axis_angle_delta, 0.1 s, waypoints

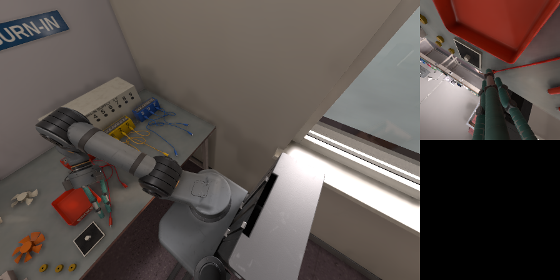R 412 280 43, -65 39 -66, 57 -33 -75, 24. Base. Camera -19 110 727, 33 -47 -82, -82 -58 0

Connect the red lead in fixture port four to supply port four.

position: -2.7 0.8 -1.8; rotation: 0.47 0.88 -0.10 5.9
base: 0.0 0.0 0.0
